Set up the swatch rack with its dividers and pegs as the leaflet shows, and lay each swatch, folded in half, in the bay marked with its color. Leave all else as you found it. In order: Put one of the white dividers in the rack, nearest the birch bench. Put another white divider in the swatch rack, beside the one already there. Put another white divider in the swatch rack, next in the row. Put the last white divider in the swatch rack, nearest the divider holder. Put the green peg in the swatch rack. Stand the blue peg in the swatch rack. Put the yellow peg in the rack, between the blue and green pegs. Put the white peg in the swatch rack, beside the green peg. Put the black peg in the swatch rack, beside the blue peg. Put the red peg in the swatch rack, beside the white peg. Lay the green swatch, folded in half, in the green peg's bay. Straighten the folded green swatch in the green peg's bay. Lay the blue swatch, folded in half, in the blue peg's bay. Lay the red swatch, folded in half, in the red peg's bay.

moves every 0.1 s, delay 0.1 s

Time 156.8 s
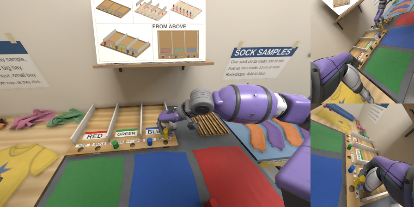C536 R515598326500600499411501546016t515531625i524562626m506562625r490543556e608543295 L403574259500600500462500407096t515512623i521394624m504394625r487393622e396523164 E472536

R461501496500495500500
R460500496500496500500
R461500497500496500500
R460500496501495500500
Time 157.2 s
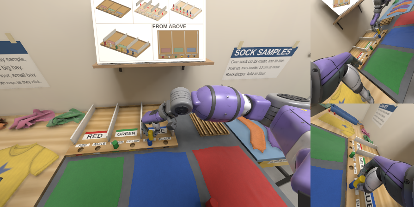C536 R498598324500600500409500540016t514531625i524562626m506562625r490543556e595551306 L403574259500600500462500407096t515512623i521394624m504394625r487393622e396523164 E472536

R462503496501495500500
R467512498500497501500
R474520499500498501500t503513496i498491497
R484522500e485509502
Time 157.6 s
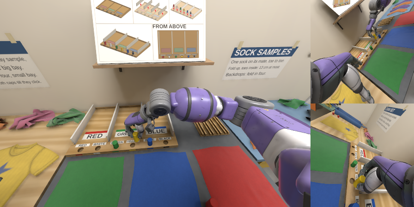C536 R481600323500600500406500534016t514531625i524562626m506562625r490543556e579557313 L403574259500600500462500407096t515512623i521394624m504394625r487393622e396523164 E472536

R492518501
R497510501
hold
hold
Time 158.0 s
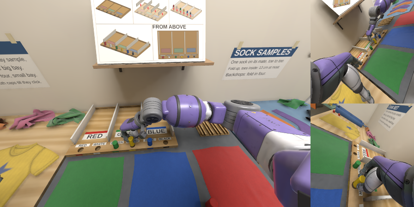C536 R476608323500600500406500533016t515530625i524562626m506561625r490543556e574561313 L403574259500600500462500407096t515512623i521394624m504394625r487393622e396523164 E472536

hold
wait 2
R500502500
R500504500
R500504500t501514496
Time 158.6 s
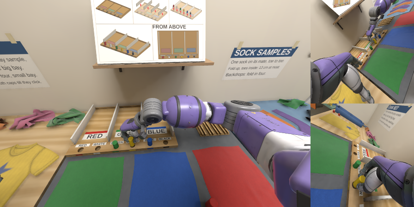C536 R476609323500600500406500533016t515530625i524562626m506561625r490543556e575561313 L403574259500600500462500407096t515512623i521394624m504394625r487393622e396523164 E472536

R500504500
R500504500
R500504500
R500504500
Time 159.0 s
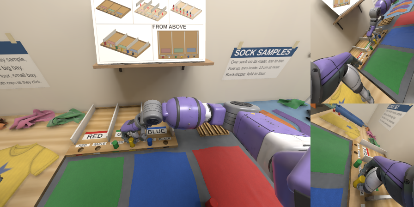C536 R476610323500600500406500533016t515530624i524562626m506561625r490543556e575562313 L403574259500600500462500407096t515512623i521394624m504394625r487393622e396523164 E472536

R500504500
R500504500
R500504500
R500504500
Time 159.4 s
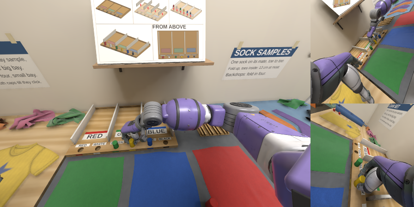C536 R476612323500600500406500533016t515530624i524562626m506561625r490543556e575563313 L403574259500600500462500407096t515512623i521394624m504394625r487393622e396523164 E472536

R500504500
R500504500
R500504500
R500505500
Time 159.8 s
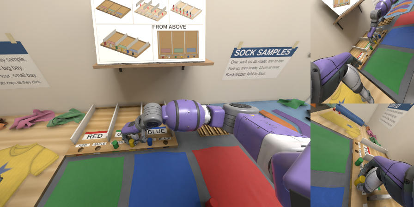C536 R476613323499600500406499533016t515530625i524562626m506561625r490543556e575564313 L403574259500600500462500407096t515512623i521394624m504394625r487393622e396523164 E472536

R500500500
hold
hold
hold
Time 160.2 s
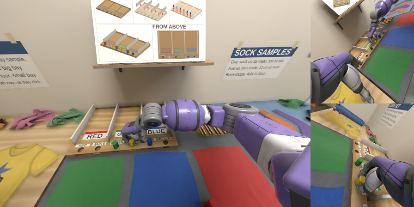C536 R476613323500600500406500533016t515530625i524562625m506561625r490543556e575564312 L403574259500600500462500407096t515512623i521394624m504394625r487393622e396523164 E472536

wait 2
Rt501510498i499495499m500497499
Rt500503500i500498500m500499500
Rt500499500i500501500m500501500
Rt500499500i500501500m500501500
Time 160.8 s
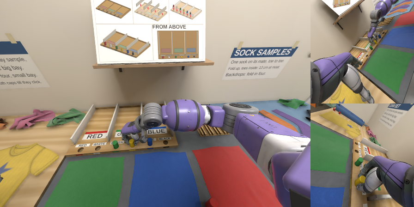C536 R476613323500600500406500533018t515529625i524562626m506562625r490543556e574564313 L403574259500600500462500407096t515512623i521394624m504394625r487393622e396523164 E472536

Rt500498500i500502500m500502500
Rt500498500i500503500m500503500
Rt500494500i500506500m500507500r500499502
Rt500492500i500509500m500510500r500499505
Rr500498508
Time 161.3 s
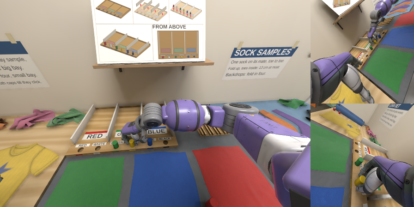C536 R476613323500600500406500533028t514524625i524568626m506567625r490542557e574564312 L403574259500600500462500407096t515512623i521394624m504394625r487393622e396523164 E472536

Rr500498506
Rr500499505
Rt501500500
Rm501500500r500500502
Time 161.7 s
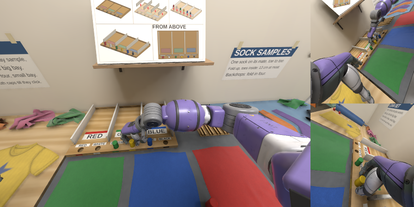C536 R476613323500600500406500533039t514519625i524573626m506574626r490540564e574564312 L403574259500600500462500407096t515512623i521394624m504394625r487393622e396523164 E472536

hold
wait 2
R500492500
R500483500
R501473500
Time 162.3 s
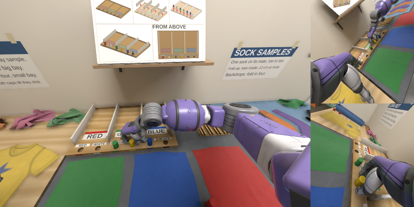C536 R476612323500600500406500533039t515520625i524573626m507574626r490540566e575563313 L403574259500600500462500407096t515512623i521394624m504394625r487393622e396523164 E472536

R504468501500501499500
R514475507500503499500
R524486513500506500500
R531493517500507500500
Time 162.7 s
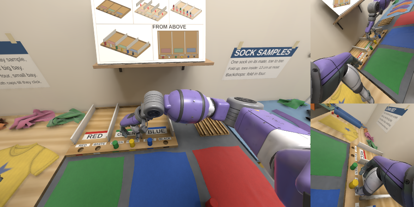C536 R479601324500600500407500535039t515520625i524573626m507574626r490540566e577558314 L403574259500600500462500407096t515512623i521394624m504394625r487393622e396523164 E472536

R532499517499508500500
R533501518500508500500
R532500517500508500500
R533500517500508500500e526486487
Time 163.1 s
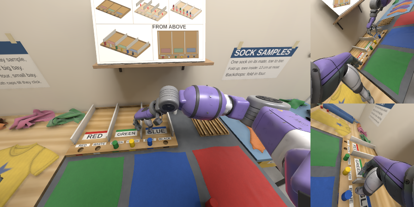C536 R493599332500600500411500546039t515520625i524573626m507574626r490540566e589554309 L403574259500600500462500407096t515512623i521394624m504394625r487393622e396523164 E472536

R533500517500508500500
R534500518500508499500
R534501518500508499500
R533501518500508500500
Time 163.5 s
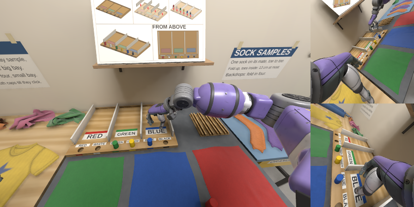C536 R507599339500600500418500557039t515520625i524573626m507574626r490540566e599549303 L403574259500600500462500407096t515512623i521394624m504394625r487393622e396523164 E472536

R532500518500508500500
R533500517500508500500
R533500517500508500500
R533500517500508500500
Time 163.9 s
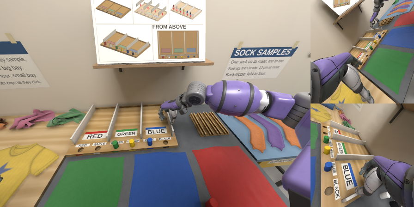C536 R522599347500600500425500566039t515520625i524573626m507574626r490540566e607544297 L403574259500600500462500407096t515512623i521394624m504394625r487393622e396523164 E472536

R532501518500508500500
R529502521500508499500
R523502526500508499500
R515504532500508500500
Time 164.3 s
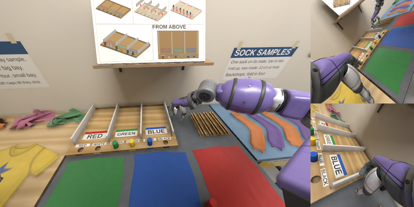C536 R536600355500600500434500575039t515520625i524573626m507574626r490540566e611541293 L403574259500600500462500407096t515512623i521394624m504394625r487393622e396523164 E472536

R507506535500508500500
R503506536501508500500
R502505536501508500500e482509517
R501506537501506500500
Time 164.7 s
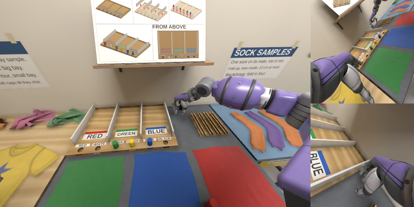C536 R540602370500600499443501582039t515520625i524573626m507574626r490540566e606545297 L403574259500600500462500407096t515512623i521394624m504394625r487393622e396523164 E472536

R500506536501505499500
R498506529
R498504520
R499502511
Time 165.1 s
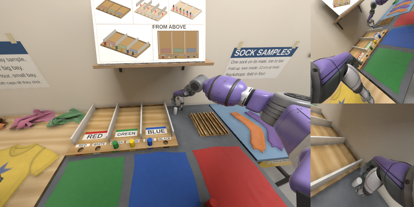C536 R541604385501600499450501586039t515520625i524573626m507574626r490540566e597549304 L403574259500600500462500407096t515512623i521394624m504394625r487393622e396523164 E472536

hold
hold
hold
hold
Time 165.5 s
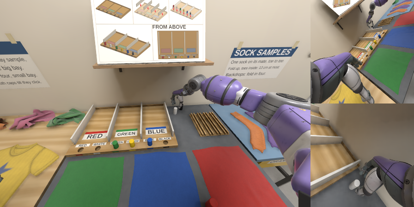C536 R540605387501600500450500586039t515520625i524573626m507574626r490540566e595550306 L403574259500600500462500407096t515512623i521394624m504394625r487393622e396523164 E472536

R500501500
R500503500
R499505501
R499506501
R500506500500500501500
